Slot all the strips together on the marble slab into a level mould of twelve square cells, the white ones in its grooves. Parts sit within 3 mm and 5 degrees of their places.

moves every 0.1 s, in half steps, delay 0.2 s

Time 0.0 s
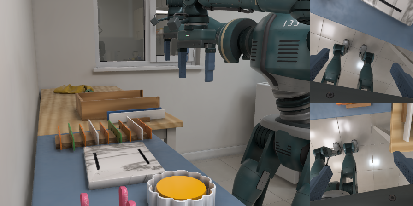C511 R520512526500600500453500588110e543459598 L526520449500600500453500588110e576477393

hold
B504502500
B515505500
B529510500
B541515499
B549519499
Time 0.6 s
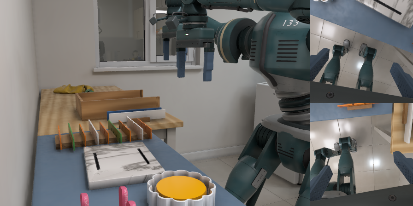C511 R516512522499600500453500588110e538459594 L522520444499600500453500588110e571477388

B553520500
B553520500
B547517499
B538514499
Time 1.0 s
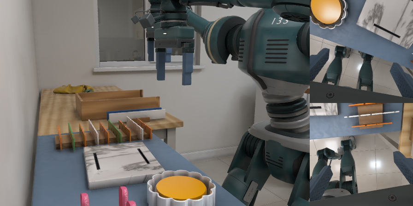C511 R499512503500600500453500588110e522459575 L506520426500600500453500588110e555477370

B525509500
B511504500
hold
hold
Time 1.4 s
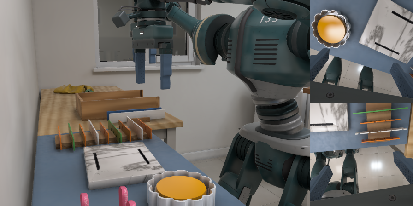C511 R490512494500600501453499588110e514459566 L497521416500600500453500588110e547477361

hold
hold
hold
hold
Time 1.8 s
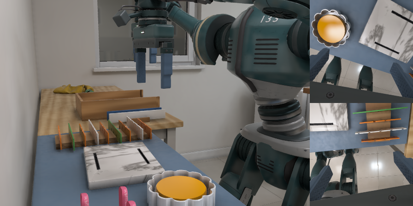C511 R491512495500600500453500588110e514459566 L497520417499600500453500588110e546477361

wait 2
R498500504500504500500
R495502510500510500500
R493504514500516502500e509504509
R491504515500520502500e513504511
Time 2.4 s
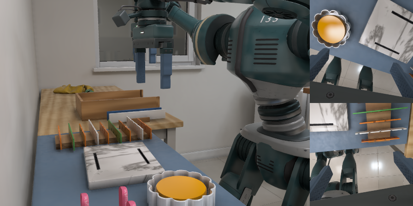C511 R491512495500600500454500589110e514459567 L497520417499600500453500588110e546477360

R489506519500524502500e513508513
R488508525498528502500e517514517
R488510529498534502500e519516519
R488512529498538502500e517520519
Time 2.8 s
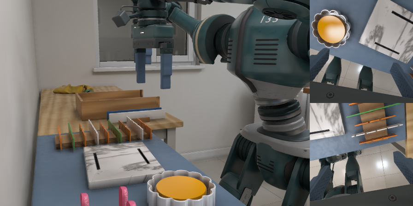C511 R488513499498600500470499596110e517462570 L497520417500600500453500588110e546477360

R486514529498540500500e517522519
R488518531496542500500e519526519
R488522529496542500500e517530519
R490524527496544498500e511534517
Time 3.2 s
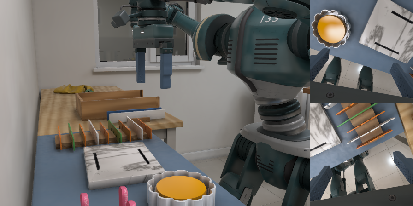C511 R486516506498600498500502600110e521467575 L497521417500600500453500588110e546477360

R490528525498544498500e509534515
R493530522498544498500e507536514
R495530516496544496500e503536510
R495532510496542496500e498542508
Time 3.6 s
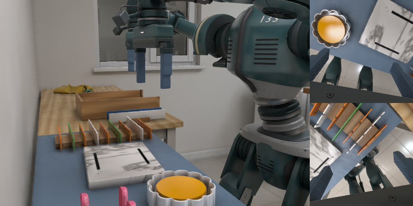C511 R483522512498600496533504594110e524475578 L497520417499600500453500588110e546477360

R494534506498540496500e494540506
R494534504498538494500e492538504
R496532500500536494500e490532501
R496530496500534496500e486530497
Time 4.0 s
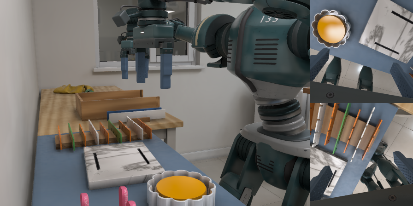C511 R482529514499600494561505579110e523483580 L497520417499600500453500588110e546477360

R496528494502532498500e484526495
R494526492502528498500e482524495
R496524492504526498500e480520493
R494520492504524498500e480514493
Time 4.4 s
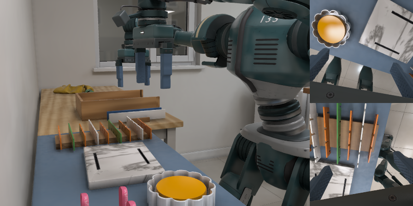C511 R481535513501600494579503561110e520489579 L497520417499600500453500588110e546477360

R494518492504522498500e482510493
R496516492504518500500e484510493
R496514494504516500500e488508493
R496510496504514500500e490504495
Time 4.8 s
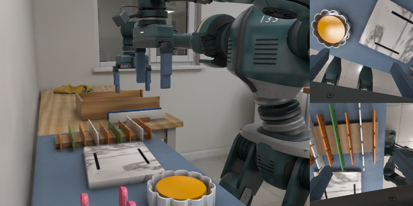C511 R480540511501600497589500546110e516492577 L497520417499600500453500588110e546477360

R496508498504512502500e492502496
R498506496502508502500e494502498
R498504496502504500500
R498502500500502500500
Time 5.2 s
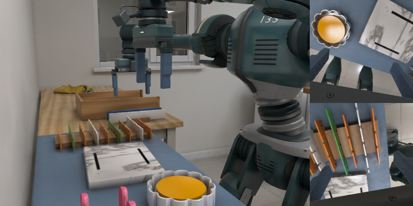C511 R479542510500600500593500537110e514493576 L497520417499600500453500588110e546477360

R500500500500502500500
hold
R500500500
hold
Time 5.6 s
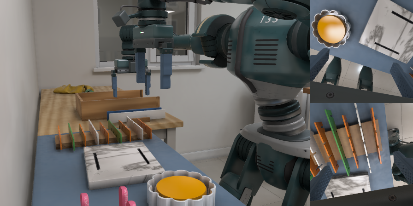C511 R479543510500600500594500535110e514493576 L497520417499600500453500588110e546477360

hold
hold
R500504500500500500460 L510500493
R500508500500500500460 L525500485
R500514500500500500460 L550500473
